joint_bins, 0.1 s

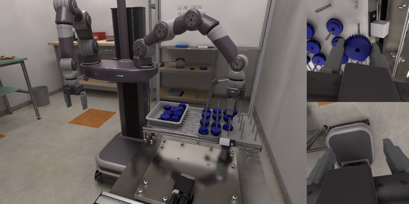R joints -17 19 39 113 0 10 16, 334 -103 131, 0 -1 -100, 0 -100 1, 94. L joints 75 55 6 76 0 43 -1, 188 676 145, 0 0 -100, 96 -27 0, 50. Torso joints 578. Base. Camera 1048 592 524, -87 -31 -39, -33 94 -2

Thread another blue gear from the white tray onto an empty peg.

128 128 128 129 129 127 127 255 128 127 128 129 128 127 128 115 128 128 129 128
